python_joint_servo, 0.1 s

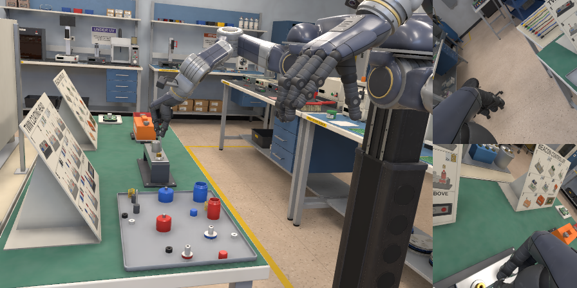R joints 57 98 -103 108 58 -86 111, 478 -319 1020, 0 0 -100, 57 -82 0, 0, tips 15 38 124, 16 54 126, 6 45 65, -10 42 58, -22 41 53. L joints 94 89 -45 112 94 -97 18, 361 380 1226, 0 0 -100, -100 0 0, 96, tips 15 12 123, 21 -106 124, 4 -106 125, -13 -107 122, -28 -104 102. Torso joints 639. Base. Camera 664 867 1314, -29 -92 -26, -96 28 8
right.servo_j([0.990, 1.718, -1.806, 1.884, 1.019, -1.507, 1.936])
right.gripper.move(0.000)
right.move_thumb(0.015, 0.038, 0.124)
right.move_index(0.016, 0.054, 0.126)
right.move_middle(0.006, 0.045, 0.065)
right.move_ring(-0.010, 0.042, 0.058)
right.move_little(-0.022, 0.041, 0.053)
left.servo_j([1.633, 1.551, -0.783, 1.949, 1.646, -1.697, 0.317])
left.gripper.move(0.096)
left.move_thumb(0.015, 0.012, 0.123)
left.move_index(0.021, -0.106, 0.124)
left.move_middle(0.004, -0.106, 0.125)
left.move_ring(-0.013, -0.107, 0.122)
left.move_little(-0.028, -0.104, 0.102)
torso.move(0.639)
base.move(0.000, 0.000, 0.000)

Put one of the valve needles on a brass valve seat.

right.servo_j([0.984, 1.699, -1.823, 1.858, 0.999, -1.489, 1.928])
right.move_thumb(0.016, 0.045, 0.122)
right.move_index(0.017, 0.046, 0.124)
right.move_ring(-0.011, 0.042, 0.058)
right.move_little(-0.021, 0.041, 0.053)
